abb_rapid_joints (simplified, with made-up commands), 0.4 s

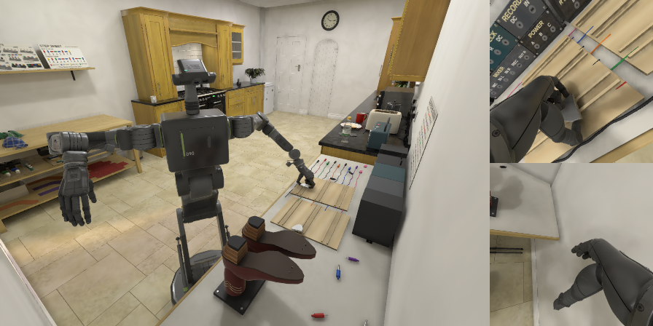R joints 99 107 -81 136 -97 71 -150, 297 -398 327, 0 0 -100, 100 1 0, 96, tips 15 -11 123, 21 104 125, 4 105 125, -13 106 122, -28 104 103. L joints 100 143 -135 91 108 -18 -40, 6 650 10, 0 0 -100, -86 -51 0, 34, tips 15 -13 111, 15 -80 111, 6 -44 75, -9 -40 66, -21 -39 59. Torso joints 393. Base. Camera 1022 -129 778, -84 31 -44, 35 94 0
T_ROB_R: MoveAbsJ [98.6,107.4,-81.1,135.9,-97.3,71.1,-150.0], v10, fine, tool0;
T_ROB_R: g_MoveTo 96.0;
T_ROB_R: Set_thumb [15.0,-11.1,123.4];
T_ROB_R: Set_index [21.1,104.4,124.6];
T_ROB_R: Set_middle [4.0,105.4,125.3];
T_ROB_R: Set_ring [-12.5,105.6,121.7];
T_ROB_R: Set_little [-28.1,103.9,102.5];
T_ROB_L: MoveAbsJ [99.7,143.4,-134.9,91.1,108.5,-18.0,-40.4], v10, fine, tool0;
T_ROB_L: g_MoveTo 34.0;
T_ROB_L: Set_thumb [15.2,-13.0,111.0];
T_ROB_L: Set_index [15.1,-80.2,111.4];
T_ROB_L: Set_middle [6.4,-43.9,74.6];
T_ROB_L: Set_ring [-9.5,-40.4,66.1];
T_ROB_L: Set_little [-20.9,-39.1,59.5];
Set_torso [393.1];
Set_base [0.0,0.0,0.0];

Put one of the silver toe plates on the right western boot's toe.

T_ROB_R: g_MoveTo 83.0;
T_ROB_R: Set_thumb [15.1,-2.2,124.0];
T_ROB_R: Set_index [21.0,95.3,125.3];
T_ROB_R: Set_middle [4.0,96.6,125.3];
T_ROB_R: Set_ring [-12.5,96.6,121.7];
T_ROB_R: Set_little [-28.2,98.2,105.5];
T_ROB_L: g_MoveTo 13.7;
T_ROB_L: Set_thumb [15.3,-23.8,108.1];
T_ROB_L: Set_index [16.7,-69.7,108.3];
T_ROB_L: Set_middle [6.4,-43.9,71.6];
T_ROB_L: Set_ring [-10.5,-40.4,63.1];
T_ROB_L: Set_little [-21.0,-39.1,57.5];
Set_base [0.1,-0.1,0.0];
